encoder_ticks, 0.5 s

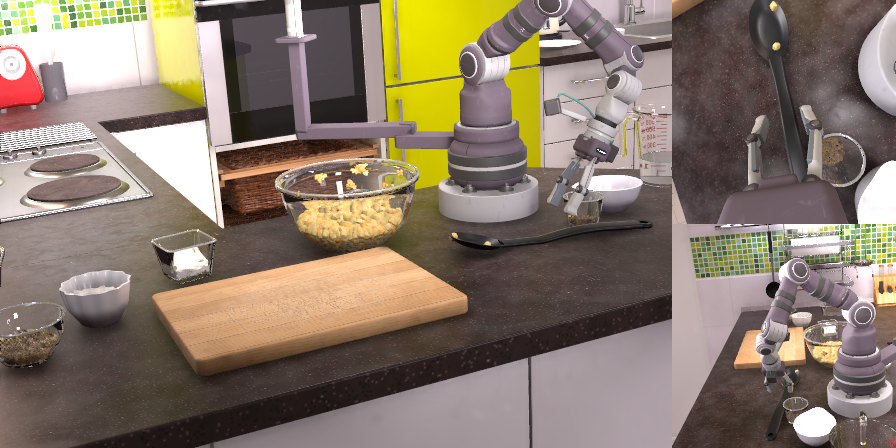R joints -54 48 32 108 60 37 -80, 145 154 62, 30 -41 -86, -80 -59 0, 42. Camera 1561 387 480, -88 -38 -29, -38 92 -7
1429,2596,2407,3280,2728,2463,1142,42

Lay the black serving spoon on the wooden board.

1441,2698,2375,3276,2689,2362,1180,42
